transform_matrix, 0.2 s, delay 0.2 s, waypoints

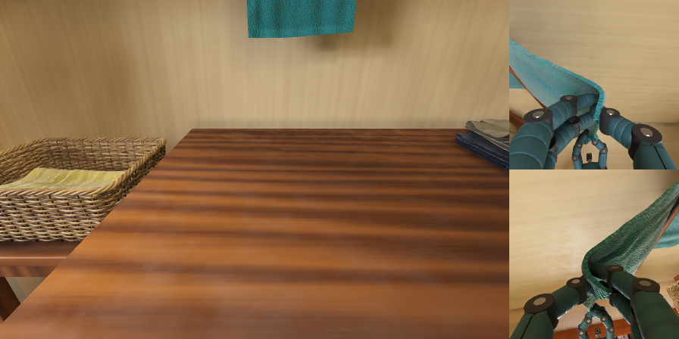R 675 -189 1351, 76 64 -12, -14 -2 -99, 0, tips 0 -6 146, 12 4 147, -12 7 149. L 668 11 1358, 76 -65 1, -1 0 100, 0, tips 0 4 146, 12 -8 147, -12 -5 146. Base. Head 0 24. Camera 190 0 958, 91 0 -41, 0 -100 0
right matrix: 0.641 -0.136 0.756 0.675 -0.765 -0.022 0.644 -0.189 -0.071 -0.990 -0.118 1.351; gripper: 0.000; thumb: 0.000 -0.006 0.146; index: 0.012 0.004 0.147; middle: -0.012 0.007 0.149
left matrix: 0.646 -0.014 0.763 0.668 0.763 0.003 -0.646 0.011 0.007 1.000 0.013 1.358; gripper: 0.000; thumb: 0.000 0.004 0.146; index: 0.012 -0.008 0.147; middle: -0.012 -0.005 0.146
base: 0.000 0.000 0.000
head: 0.002 0.419

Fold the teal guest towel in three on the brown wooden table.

right matrix: 0.639 -0.069 0.766 0.670 -0.769 -0.017 0.639 -0.188 -0.031 -0.998 -0.063 1.399; thumb: 0.000 0.022 0.129; index: 0.012 -0.017 0.136; middle: -0.012 -0.018 0.135
left matrix: 0.645 0.007 0.764 0.663 0.764 -0.002 -0.645 0.012 -0.003 1.000 -0.007 1.406; thumb: 0.000 -0.022 0.129; index: 0.012 0.014 0.136; middle: -0.012 0.015 0.135
